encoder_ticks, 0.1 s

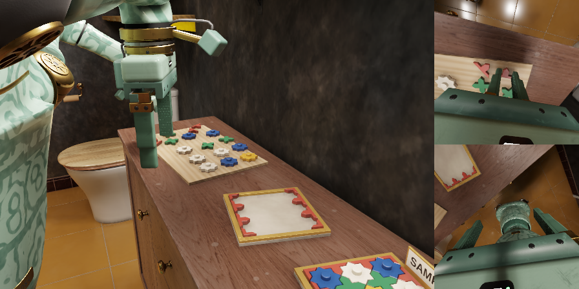R joints 136 13 -89 105 -96 110 -123, 412 3 1000, 0 0 -100, 0 -100 0, 110. L joints 61 125 -79 105 128 -67 20, 241 635 803, 0 0 -100, -42 91 0, 22. Torso joints 166. Base. Camera 515 -450 1169, -4 93 -36, 100 4 -3
3601,2200,1039,3246,956,3297,648,110,2742,3472,1152,3246,3510,1282,2274,22,166,0,0,2048

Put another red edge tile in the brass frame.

3601,2200,1039,3246,956,3297,647,110,2742,3468,1147,3247,3504,1289,2275,22,166,0,0,2048
